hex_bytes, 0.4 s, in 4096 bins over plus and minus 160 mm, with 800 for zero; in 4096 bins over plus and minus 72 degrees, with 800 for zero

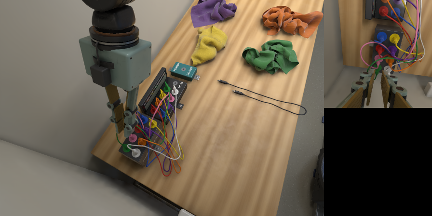R -170 438 193, -20 91 -35, 88 1 -48, 17. Base. Camera 615, -13 87 48, 99 14 0

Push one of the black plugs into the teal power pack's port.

7ED9FA75B7F98027F9E73800800800
